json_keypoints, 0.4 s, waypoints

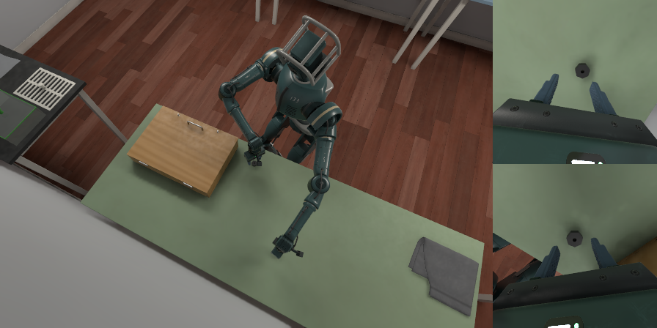R 368 92 860, 0 0 -100, 100 -5 0, 60. L 530 577 880, 0 -1 -100, 95 31 0, 60. Base. Camera 727 612 2235, -20 -35 -91, -85 53 -1
{"right": {"points": [367.3, 92.0, 979.7, 327.6, 93.6, 859.6, 407.5, 89.6, 859.8]}, "left": {"points": [530.1, 577.4, 999.7, 568.0, 589.1, 879.6, 491.8, 564.1, 879.9]}, "base": [0.0, 0.0, 0.000]}

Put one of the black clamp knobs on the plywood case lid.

{"right": {"points": [366.8, 92.9, 938.8, 330.6, 94.4, 818.8, 403.5, 90.8, 818.9]}, "left": {"points": [513.4, 563.2, 1000.2, 551.2, 574.3, 880.0, 475.0, 549.4, 880.4]}, "base": [0.0, 0.1, 0.000]}
